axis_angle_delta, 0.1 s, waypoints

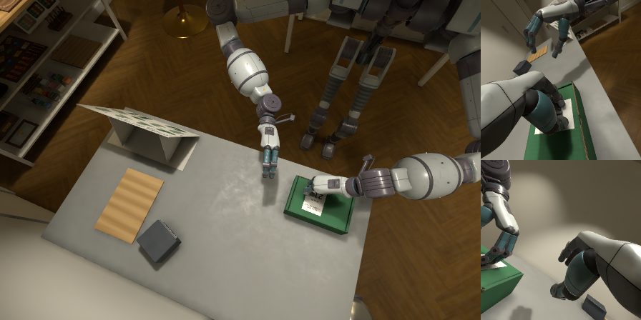R 755 -234 1021, 74 23 -63, 60 19 77, 60, tips 21 18 153, 30 98 155, 6 98 154. L 737 -27 945, 0 0 -100, -28 96 0, 25, tips 21 -35 153, 30 -80 154, 6 -80 154. Base. Camera 1071 -174 1893, -33 -19 -93, -40 92 -5

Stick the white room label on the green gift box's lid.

right position: 0.1 0.0 -0.1; rotation: 0.34 -0.07 -0.94 0.4; gripper: 6.0; thumb: 0.0 0.0 0.0; index: 0.0 -0.1 0.0; middle: 0.0 0.0 0.0
left position: -0.1 1.7 3.2; rotation: -0.43 0.87 -0.26 0.3; gripper: 4.0; thumb: 0.1 0.9 0.0; index: 0.0 -0.8 0.0; middle: -0.1 -1.0 0.0
base: 0.0 0.0 0.0
